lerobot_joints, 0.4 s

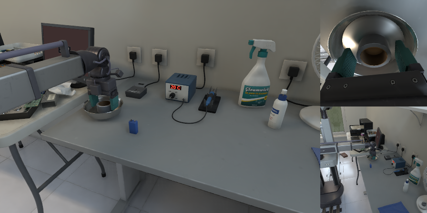R joints -89 139 139 0 -90 -5, 67 679 42, 0 0 -100, 100 6 0, 79. Torso joints 485. Camera 550 116 401, -36 81 -46, 92 40 -1
{"j1.pos": -88.5, "j2.pos": 139.5, "j3.pos": 139.5, "j4.pos": -0.1, "j5.pos": -89.9, "j6.pos": -4.9, "grip.pos": 84, "t1.pos": 484.7}

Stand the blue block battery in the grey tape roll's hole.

{"j1.pos": -88.5, "j2.pos": 139.5, "j3.pos": 139.5, "j4.pos": -0.1, "j5.pos": -89.9, "j6.pos": -4.9, "grip.pos": 84, "t1.pos": 526.0}
